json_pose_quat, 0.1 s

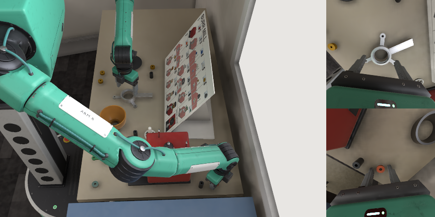R 685 -305 753, 0 -1 -100, 70 71 -1, 41. L 326 145 803, -1 -1 -100, 81 -58 0, 86. Base. Camera 457 -802 1887, 2 61 -79, 100 -3 0
{"right": {"position": [0.685, -0.305, 0.753], "rotation": [0.001, -0.378, -0.926, 0.003], "gripper": 0.041}, "left": {"position": [0.326, 0.145, 0.803], "rotation": [0.002, 0.889, 0.457, -0.004], "gripper": 0.086}, "base": [0.000, 0.000, 0.000]}

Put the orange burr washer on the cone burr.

{"right": {"gripper": 0.013}, "left": {"position": [0.326, 0.145, 0.804]}}
